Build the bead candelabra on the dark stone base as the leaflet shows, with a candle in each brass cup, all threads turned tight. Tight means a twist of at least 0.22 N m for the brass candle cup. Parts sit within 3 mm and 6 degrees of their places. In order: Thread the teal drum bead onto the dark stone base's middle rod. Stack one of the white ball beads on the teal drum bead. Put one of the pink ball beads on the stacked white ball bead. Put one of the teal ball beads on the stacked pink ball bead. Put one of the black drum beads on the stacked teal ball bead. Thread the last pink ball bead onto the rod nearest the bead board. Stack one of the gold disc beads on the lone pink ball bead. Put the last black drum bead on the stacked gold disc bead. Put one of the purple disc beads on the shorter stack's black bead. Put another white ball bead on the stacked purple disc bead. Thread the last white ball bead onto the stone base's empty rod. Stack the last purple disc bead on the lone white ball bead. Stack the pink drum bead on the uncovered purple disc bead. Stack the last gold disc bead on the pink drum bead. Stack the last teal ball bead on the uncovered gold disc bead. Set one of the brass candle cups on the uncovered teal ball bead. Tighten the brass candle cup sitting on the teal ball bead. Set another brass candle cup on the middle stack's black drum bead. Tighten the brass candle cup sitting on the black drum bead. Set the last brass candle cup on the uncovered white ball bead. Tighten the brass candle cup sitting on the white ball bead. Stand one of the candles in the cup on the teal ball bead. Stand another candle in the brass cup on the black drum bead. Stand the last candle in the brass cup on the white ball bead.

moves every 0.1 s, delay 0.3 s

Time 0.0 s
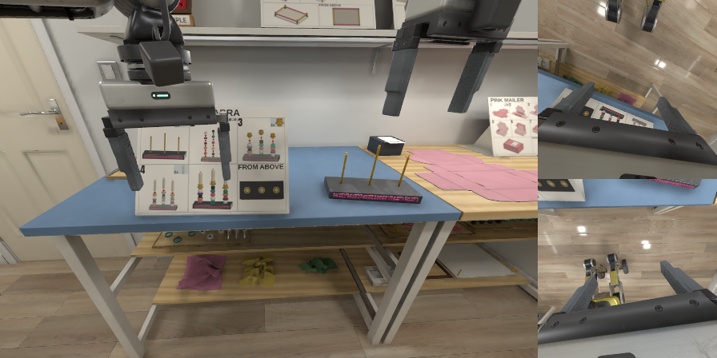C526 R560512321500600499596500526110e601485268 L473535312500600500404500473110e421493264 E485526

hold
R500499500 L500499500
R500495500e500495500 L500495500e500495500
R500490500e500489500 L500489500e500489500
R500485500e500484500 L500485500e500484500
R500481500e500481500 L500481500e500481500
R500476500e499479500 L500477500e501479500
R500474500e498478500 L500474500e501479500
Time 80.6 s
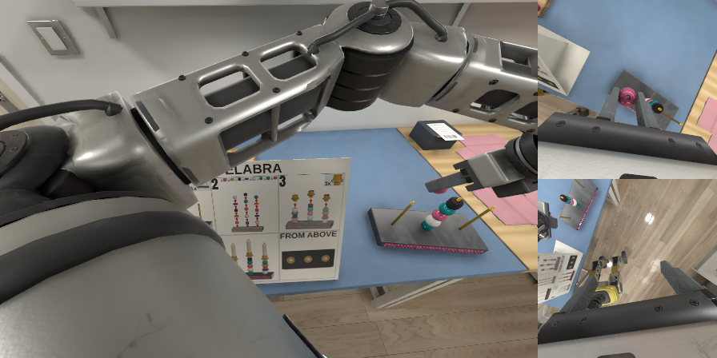C547 R613503229500600500572500430110e589476167 L591580312487591540596501529029e529521308 E544548

hold
hold
L497501511
L494503519
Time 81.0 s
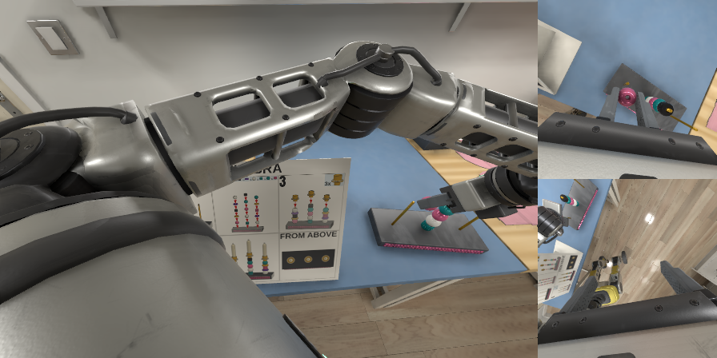C547 R613503229500600500572500430110e589476167 L593591311488591540596500529029e531527306 E544548

L495506515
L497509506
L499510502
L500513500
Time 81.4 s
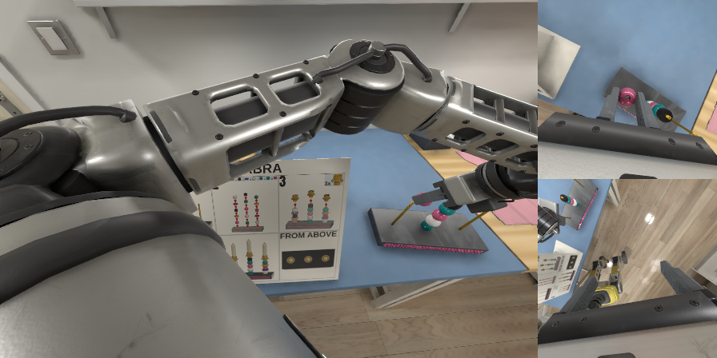C547 R613503229500600500572500430110e589476167 L592591315488591540596500528029e529527309 E544548

L500522500
L500532500
L500539500
L500541500
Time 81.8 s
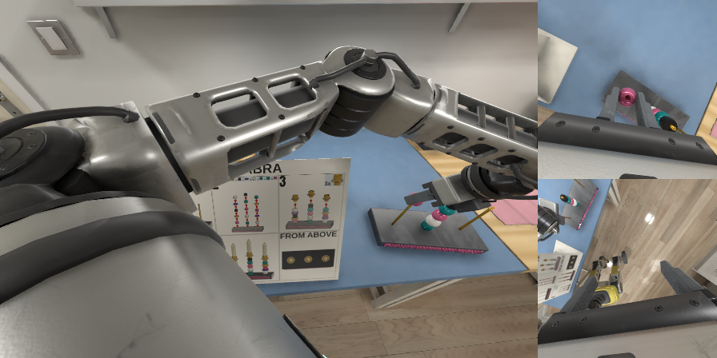C547 R613503229500600500572500430110e589476167 L591596317488591540596500528029e529530310 E544548

L500539500
L500533500500500499513
L500519500
hold
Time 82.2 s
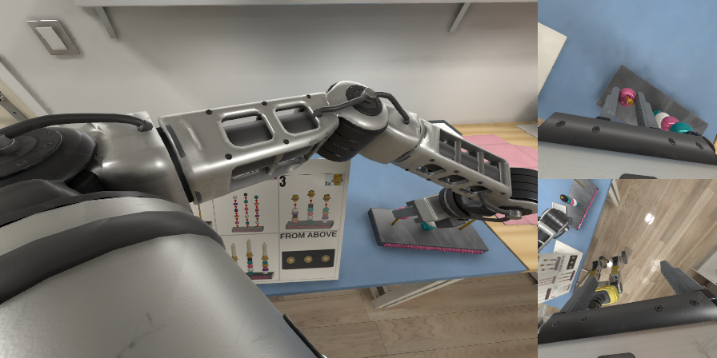C547 R613503229500600500572500430110e589476167 L591612317487591540596501529029e530540306 E544548

hold
hold
L500500500
hold
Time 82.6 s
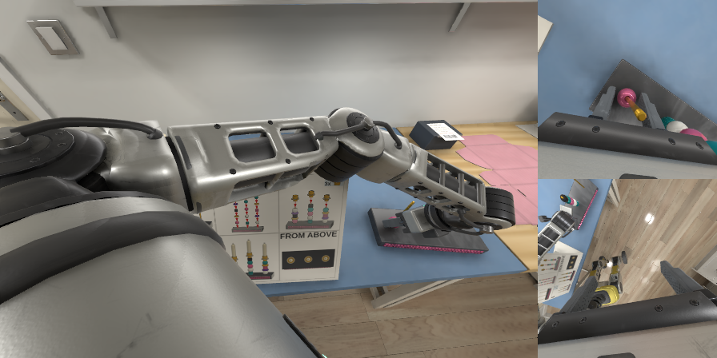C547 R613503229500600500572500430110e589476167 L591622317488591540596500529042e531545304 E544548

hold
L499481501500496500500
L496462505500492500500
L488459516500489500500
L479467527499487500500
L472478537499485500500
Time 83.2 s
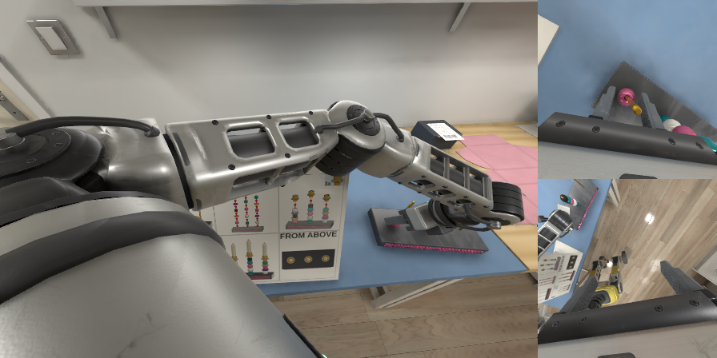C548 R613503229500600500572500430110e589476167 L590616317487591540595500533042e531543305 E544548

L469488541500485500500
L468492542500485501500
L467493542499485501510
L465495541499485500500
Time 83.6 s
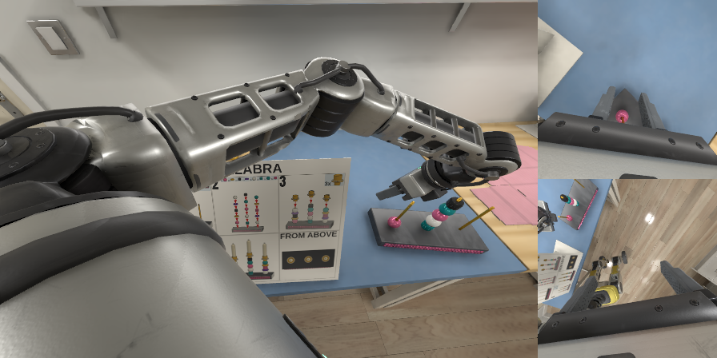C547 R613503229500600500572500430110e589476167 L581603331479591536586499551042e524534316 E544548

L463496538500485500500
L459497534500485500500
L456499530500485500500
L453501526500485500500
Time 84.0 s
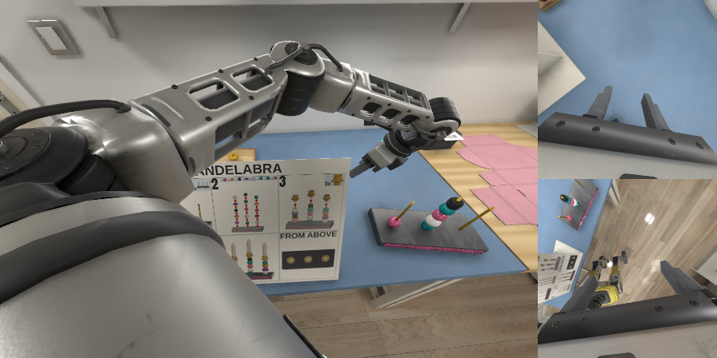C547 R613503229500600500572500430110e589476167 L565600349472591529572500570052e513532327 E544548

L451503522500485500500
L449505517500485499500
L448507512500485499500
L448508509499485500500
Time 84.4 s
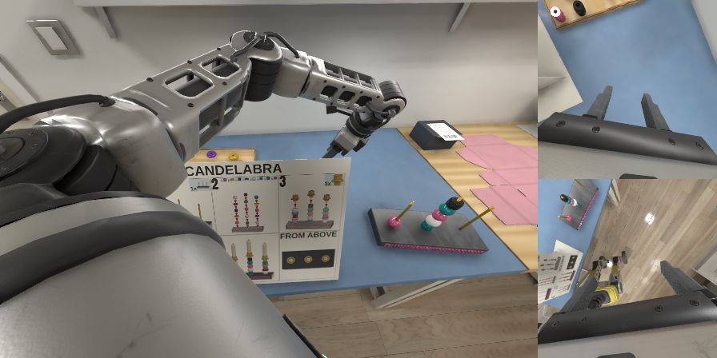C547 R613503229500600500572500430110e589476167 L545600362466591522554500584052e498530337 E544548

L448509508499484500500
L447509507500484500500
L447509506500485500500
L448509506500485500500
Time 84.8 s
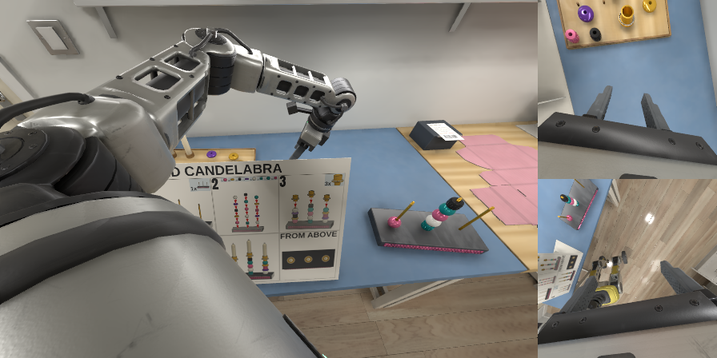C547 R613503229500600500572500430110e589476167 L522603367463592513533500595052e478530343 E544548

L448509506500485500500
L448509507499485500500
L448509507499485500500
L447508507500485500500
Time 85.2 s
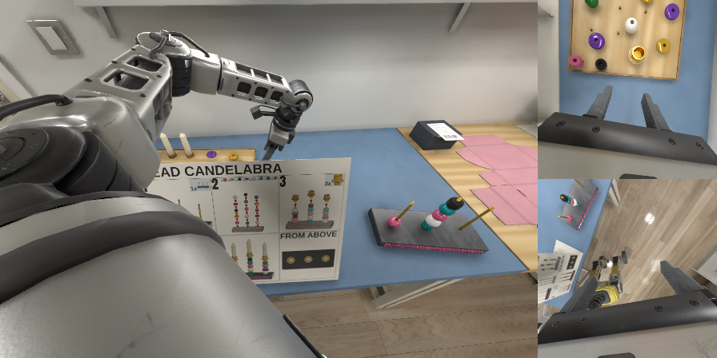C547 R613503229500600500572500430110e589476167 L499607370462592504509499600052e459532344 E544548

L448508506501486499500
L448509506500486499500
L448509507500487500500e474500488
L448509508e476497488
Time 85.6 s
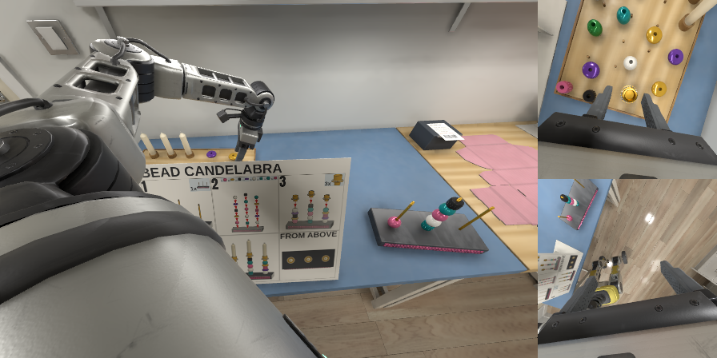C547 R613503229500600500572500430110e589476167 L475611373462592495486500599052e442533340 E544548

L449508508500498500500e478500487
L455507507
L464507506
L480504503
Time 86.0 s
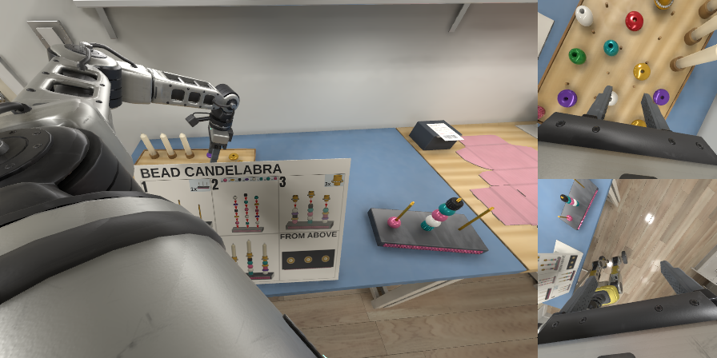C547 R613504229500600500572500430110e589476167 L452616376464593489472500596052e429534334 E544548

L494501501
hold
hold
L500510500
